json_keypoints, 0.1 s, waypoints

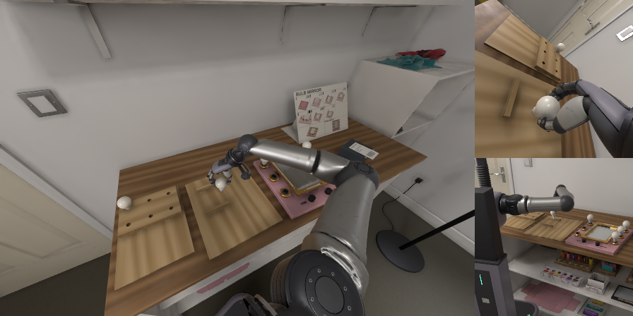R 451 -256 113, -1 1 -100, 70 72 0, 39, tips 12 14 104, 21 66 105, 6 66 105, -8 36 47. Base. Head -40 43. Camera 114 -56 600, 56 -47 -68, -64 -76 0
{"arm": {"points": [451.6, -256.8, 232.7, 430.2, -277.3, 112.7, 471.3, -234.9, 112.7], "thumb": [12.4, 14.2, 104.0], "index": [20.5, 65.7, 105.0], "middle": [5.7, 65.8, 104.8], "ring": [-8.3, 35.8, 47.0]}, "base": [0.0, 0.0, 0.000], "head": [-0.700, 0.749]}

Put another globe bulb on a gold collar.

{"arm": {"points": [419.4, -349.0, 235.8, 408.4, -368.0, 115.8, 428.4, -328.8, 115.8], "thumb": [13.5, 30.2, 101.0], "index": [19.6, 57.6, 103.9], "middle": [5.5, 57.4, 102.8], "ring": [-8.2, 34.9, 47.8]}, "base": [0.2, 0.5, 0.000], "head": [-0.696, 0.749]}
